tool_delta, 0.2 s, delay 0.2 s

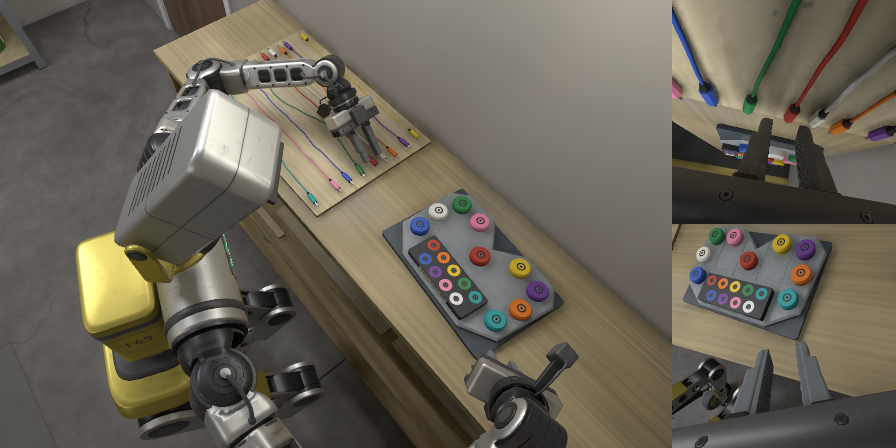R 241 747 196, 17 80 58, 89 13 -44, 24. L 70 887 722, 45 69 -56, 78 0 63, 24. Base. Camera 928, -1 86 51, 100 1 0

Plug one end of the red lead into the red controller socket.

R500500500 L503500504499500500500 B500500500
